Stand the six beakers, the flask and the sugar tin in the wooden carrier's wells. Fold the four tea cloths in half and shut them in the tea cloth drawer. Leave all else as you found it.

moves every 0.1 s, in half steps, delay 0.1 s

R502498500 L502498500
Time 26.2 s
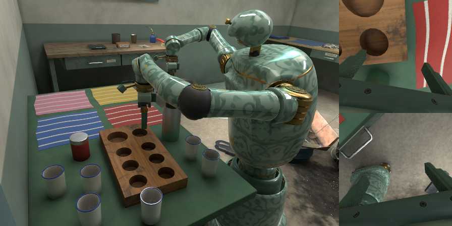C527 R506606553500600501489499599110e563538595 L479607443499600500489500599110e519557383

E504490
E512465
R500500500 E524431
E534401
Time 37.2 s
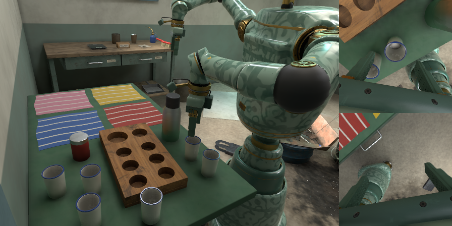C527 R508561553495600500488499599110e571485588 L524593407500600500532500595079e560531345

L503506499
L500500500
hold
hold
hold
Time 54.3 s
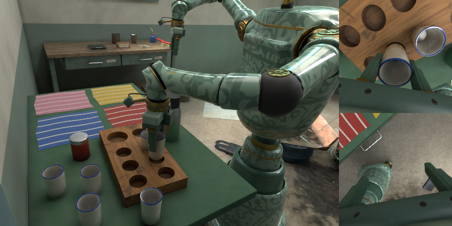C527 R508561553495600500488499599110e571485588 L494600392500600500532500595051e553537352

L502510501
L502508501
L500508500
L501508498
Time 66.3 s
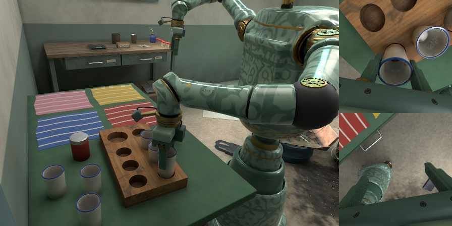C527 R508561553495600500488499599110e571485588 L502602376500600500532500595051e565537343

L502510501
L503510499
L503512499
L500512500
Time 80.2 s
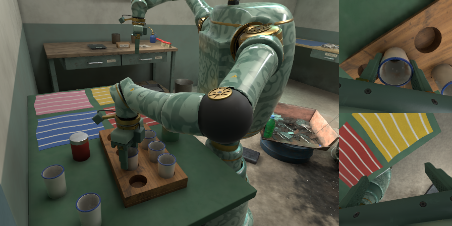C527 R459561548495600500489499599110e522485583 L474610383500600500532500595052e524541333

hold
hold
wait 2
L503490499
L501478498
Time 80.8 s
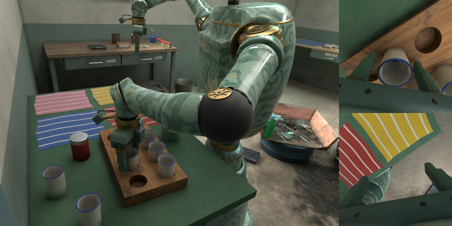C527 R459561548495600500489499599110e522485583 L474610383500600500532500595072e524541333

L499460497
L497448492
L492442479
L485444462
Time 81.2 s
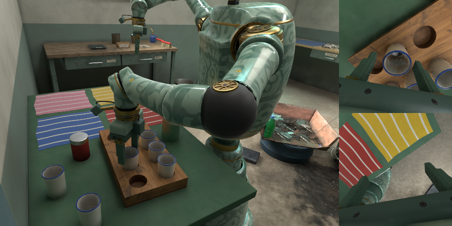C527 R459561548495600500489499599110e522485583 L474601382500600500532500595072e524537332

L476456440
L470472424500500500503
L467488411
L464498408
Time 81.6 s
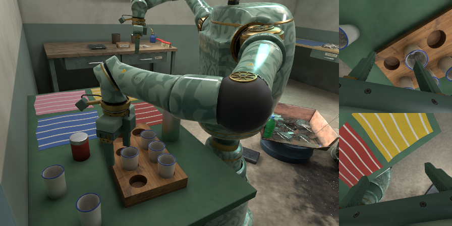C527 R459561548495600500489499599110e522485583 L469593368500600500532500595075e528533329

L463506407
L464508408
L468508414
L472508424499500502503
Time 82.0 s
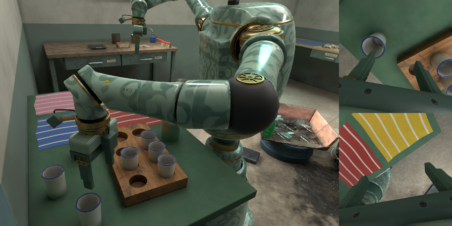C527 R459561548495600500489499599110e522485583 L462594351500600501532499595075e530533328

L479506448
L487504467
L494502486
hold
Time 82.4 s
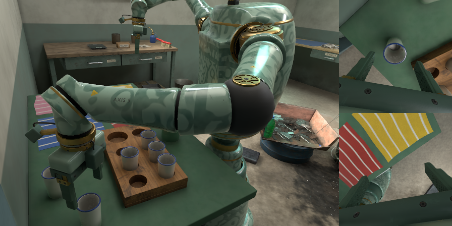C527 R459561548495600500489499599110e522485583 L458595339500600501532499595078e529534329

hold
hold
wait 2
L502508501
L502522501
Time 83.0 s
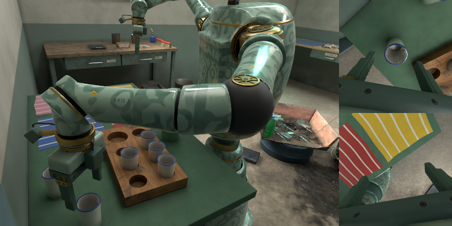C527 R459561548495600500489499599110e522485583 L458595339500600500532500595078e529534329

L502540501
L502552501
L502560501498500499500
L502556501
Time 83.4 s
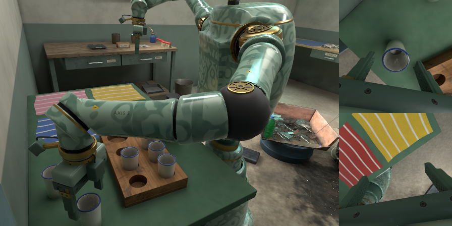C527 R459561548495600500489499599110e522485583 L458604339500600500532500595078e528537329

L500542500
L500526500
L502512501
L502502501
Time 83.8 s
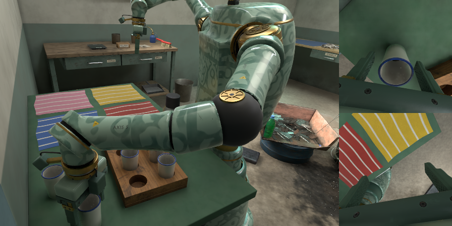C527 R459561548495600500489499599110e522485583 L458612339500600499532500595078e527541331

hold
hold
L500498500500500500495
hold
L500500500500500500495
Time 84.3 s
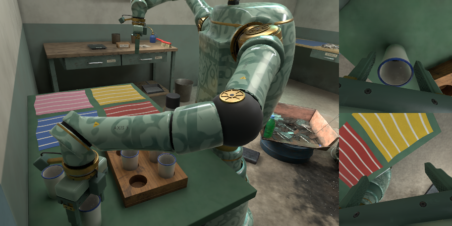C527 R459561548495600500489499599110e522485583 L458613339500600499532500595073e527541331

hold
L502500501500500500495
L502498501
L502498501500500500495
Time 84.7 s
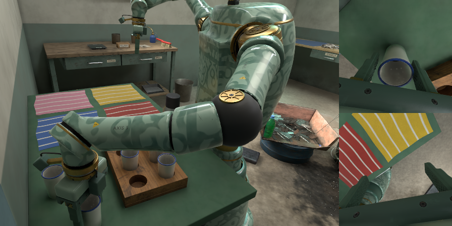C527 R459561548495600500489499599110e522485583 L458613339500600499532500595063e527541331

L500498500
L500500500500500500495
hold
L500500500500500500495
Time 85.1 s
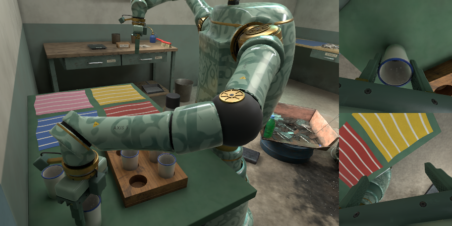C527 R459561548495600500489499599110e522485583 L458613339500600499532500595053e527541331

hold
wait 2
L503498499500500500495
hold
hold
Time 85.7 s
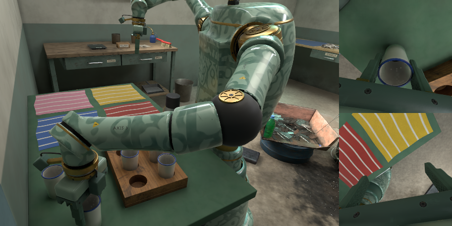C527 R459561548495600500489499599110e522485583 L458613339501600499532500595051e527541331

hold
L500492500
L499482502
L501464503
L503450504
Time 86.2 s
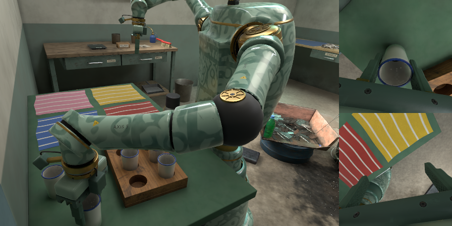C527 R459561548495600500489499599110e522485583 L458611339501600499532500595051e527540331

L511440510
L521440521
L535450537
L546466551
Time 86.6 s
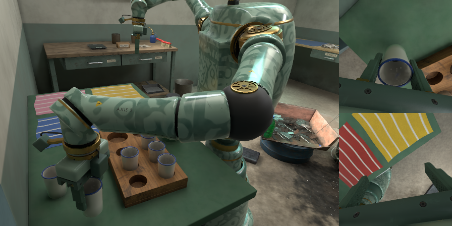C527 R459561548495600500489499599110e522485583 L459602340500600499532501595051e530536329

L556482563503500499500
L561494567
L563500568
L560506564
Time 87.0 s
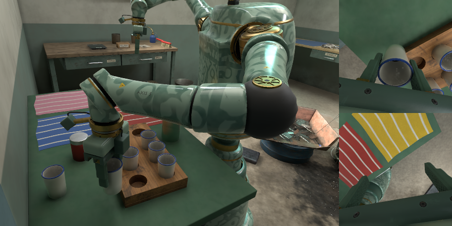C527 R459561548495600500489499599110e522485583 L469595351500600500532500595051e537533326

L551512556
L539516543
L526516528
L515512516
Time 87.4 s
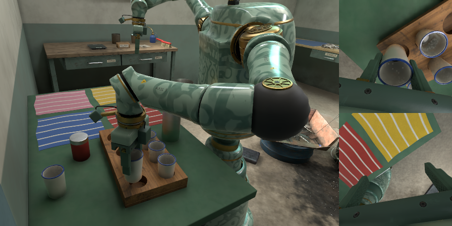C527 R459561548495600500489499599110e522485583 L480598365500600500532500595051e540533325

hold
hold
L500500500
hold
hold
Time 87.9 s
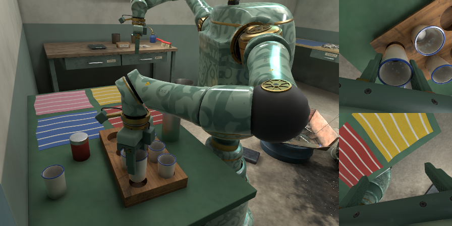C527 R459561548495600500489499599110e522485583 L482599367500600500532500595051e540534325

L502502501
L502508501
L503510499
L503510499
